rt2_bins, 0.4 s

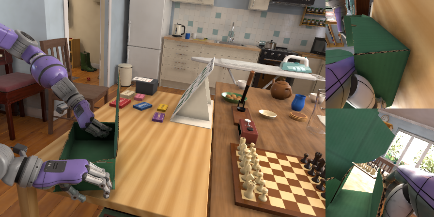R 498 -230 819, 54 2 -84, 83 -17 53, 52, tips 15 13 124, 21 80 125, 4 81 125, -13 81 122. L 553 76 811, 79 -7 -61, 10 99 2, 3, tips 11 -35 124, 18 -53 123, 5 -54 124, -13 -54 121. Base. Camera 472 -700 1230, 33 87 -36, 94 -32 11

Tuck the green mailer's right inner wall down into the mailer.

0 133 156 155 62 87 187 117 128 128 128 128 128 128 128 128 128 128 128 128 128 128 128 128 128 128 255 127 128 128 128 129 127 128 128 128 128 127 129 128 128 128
